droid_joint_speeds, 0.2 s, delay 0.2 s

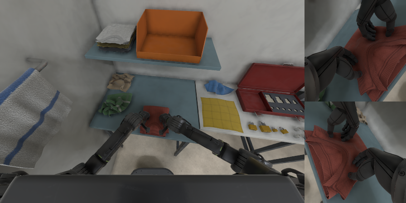R joints 17 32 -58 106 7 -59 42, 425 -69 803, 0 0 -100, 93 37 0, 27, tips 13 20 105, 18 59 105, 3 59 105, -10 59 102, -23 61 92. L joints 5 14 -36 101 5 -61 14, 441 42 803, 1 1 -100, -91 42 0, 26, tips 12 -20 104, 17 -59 105, 3 -59 105, -11 -59 102, -24 -61 92. Torso joints 812. Base. Head 0 54. Camera 125 0 1472, 58 0 -81, 0 -100 0

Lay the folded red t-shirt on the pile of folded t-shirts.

[0.00, 0.00, 0.00, 0.00, 0.00, 0.01, 0.00, 0.68, -0.001, 0.006, -0.005, 0.000, 0.000, 0.000, 0.000, 0.000, 0.000, 0.000, -0.010, 0.000, 0.000, -0.011, 0.000, 0.00, 0.00, 0.00, 0.00, 0.00, 0.00, 0.00, 0.67, 0.000, -0.001, -0.007, 0.000, 0.000, 0.000, 0.000, 0.000, 0.000, 0.000, 0.000, 0.000, 0.000, 0.000, 0.000, 0.000, 0.000, 0.000, 0.00, 0.00, 0.00]
